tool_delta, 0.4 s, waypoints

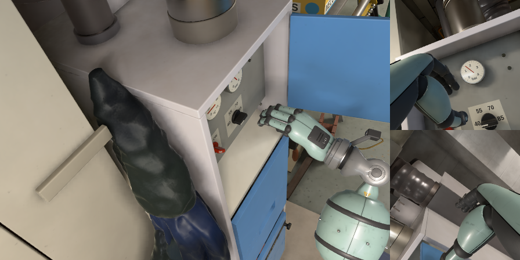R 416 387 739, -96 7 -27, -26 7 96, 96, tips 15 -12 123, 21 106 124, 4 106 125, -13 107 122. L 79 548 502, -61 43 66, 49 87 -12, 40, tips 15 -19 124, 21 -74 126, 4 -74 125, -12 -75 122. Camera 1897, -14 73 67, 98 19 0

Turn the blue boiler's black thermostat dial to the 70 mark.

R500500500500500500500 L513553524523482522501t499500500i500500500m500499500r500500500
